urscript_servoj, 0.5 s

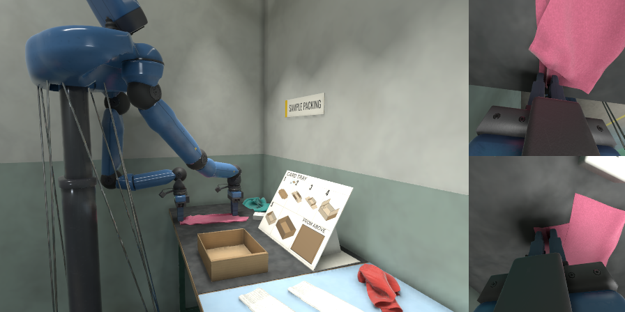R joints -23 40 39 0 -79 40, 601 11 14, 0 0 -100, -29 -96 -1, 13. L joints -26 -13 112 0 -99 8, 330 95 14, 0 0 -100, -30 -96 0, 13. Torso joints 722. Base. Camera -213 -1199 462, 56 83 -10, 83 -56 -1
servoj([-0.4088, 0.7054, 0.6740, 0.0028, -1.3751, 0.7047]) # right
rq_move(219) # right
servoj([-0.4482, -0.2192, 1.9472, 0.0018, -1.7242, 0.1475]) # left
rq_move(219) # left
set_torso([0.722])
set_base([0.000, 0.000, 0.0000])

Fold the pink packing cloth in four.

servoj([-0.4082, 0.7194, 0.6446, 0.0042, -1.3668, 0.7036]) # right
rq_move(239) # right
servoj([-0.4498, -0.2123, 1.9350, 0.0007, -1.7287, 0.1489]) # left
rq_move(240) # left
set_base([0.000, 0.000, 0.0001])
